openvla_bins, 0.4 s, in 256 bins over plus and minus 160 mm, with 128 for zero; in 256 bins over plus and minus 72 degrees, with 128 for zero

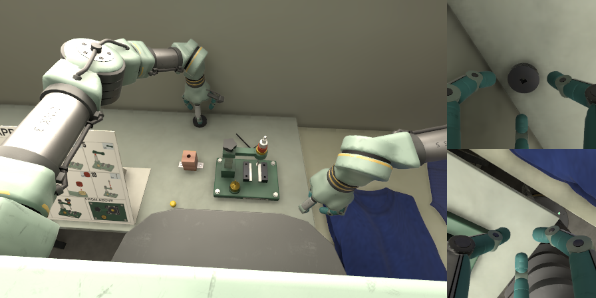R 242 147 558, -1 56 83, -7 83 -55, 34, tips 0 -25 147, 22 12 147, -21 12 147. L -88 -144 794, 0 47 88, 1 88 -47, 73, tips 0 44 147, 38 -22 146, -39 -22 147. Base. Head 3 56. Camera 654, 0 -55 -83

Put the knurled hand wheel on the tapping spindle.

128 128 128 128 128 128 61 128 128 128 128 128 128 128 128 128 126 130 137 129 126 123 130 128 128 128 128 128 128 128 128 128 128 128 128 128 128
